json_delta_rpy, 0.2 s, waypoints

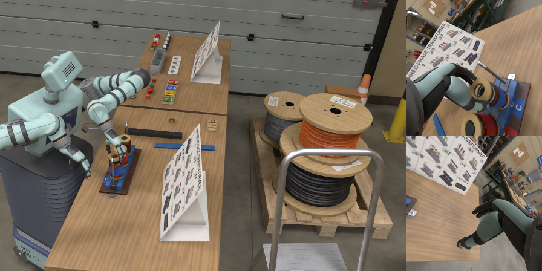R 502 -260 1053, 0 0 -100, 100 0 0, 66, tips 12 0 105, 18 79 106, 3 79 105. L 482 -37 973, 0 0 -100, -100 8 0, 53, tips 12 -5 104, 18 -70 105, 3 -70 105. Base. Camera 1437 -1107 2085, -37 73 -58, 87 49 6

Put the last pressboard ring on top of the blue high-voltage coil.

{"right": {"position": {"x": 0.1, "y": -0.1, "z": -0.1}, "grip": 0.81, "thumb": {"thumb_x": 0.1, "thumb_y": 0.8, "thumb_z": 0.0}, "index": {"index_x": -0.1, "index_y": -0.5, "index_z": -0.1}, "middle": {"middle_x": 0.0, "middle_y": 0.2, "middle_z": 0.0}}, "left": {"position": {"x": 0.9, "y": 0.0, "z": -11.4}, "grip": 0.47, "thumb": {"thumb_x": 0.9, "thumb_y": -8.0, "thumb_z": 0.0}, "index": {"index_x": -0.2, "index_y": 5.6, "index_z": -0.1}, "middle": {"middle_x": 0.0, "middle_y": 1.7, "middle_z": -0.2}}, "base": {"forward": 0.0, "left": 0.2, "turn_left": 0.0}}
